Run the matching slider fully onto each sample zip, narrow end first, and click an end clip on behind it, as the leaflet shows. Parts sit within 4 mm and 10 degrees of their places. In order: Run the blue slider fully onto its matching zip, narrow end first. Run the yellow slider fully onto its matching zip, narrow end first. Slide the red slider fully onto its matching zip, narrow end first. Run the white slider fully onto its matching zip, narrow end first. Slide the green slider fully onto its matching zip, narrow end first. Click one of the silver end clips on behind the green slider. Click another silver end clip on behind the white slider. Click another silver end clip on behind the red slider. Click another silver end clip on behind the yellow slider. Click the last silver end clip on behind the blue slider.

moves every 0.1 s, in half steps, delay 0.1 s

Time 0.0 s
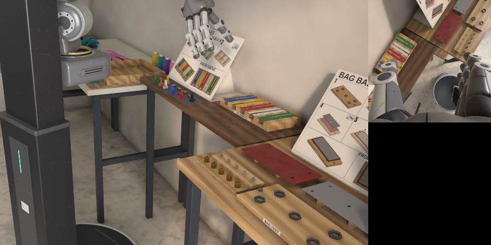C522 R528560585548585479446509416152t500408676i530590678m500590678r470590678e411451591

hold
Ri500503499r500503499
Ri500513494r500513494
Ri500520490r500520490
Ri500528483r500528483
Ri500522485r500522485
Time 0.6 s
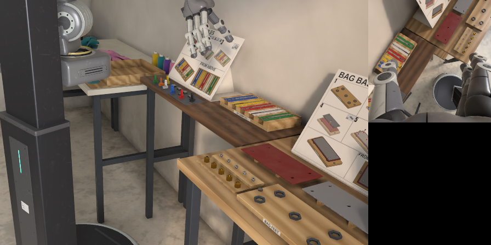C522 R528560585548585479446509416152t500408676i530605671m500590678r470605671e411451591

Ri500512491r500512491
Ri500506494r500506494
hold
Rt500501500m500499500
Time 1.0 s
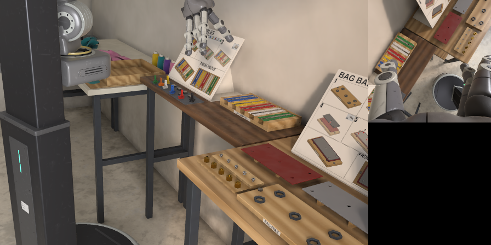C522 R528560585548585479446509416152t500407676i530621660m500590678r470621660e411451591

R502498509500498500500t500509500m500491500
R503494525500494500500t500512500m500488500
R505488546500486502500t500511500m500489500
R505480566499478504500t500509499m500490499
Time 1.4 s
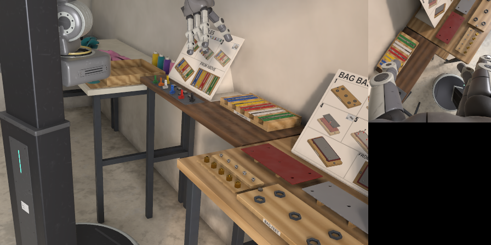C522 R529559589548585480449509414139t500417677i530619662m500580679r470619662e411451591

R503476586501470506500t500507499m500489499
R498474598500460508500t500507499m500489499
R491472602498452508500t500506500m500488500
R483470605498446508500t500507500m500487500
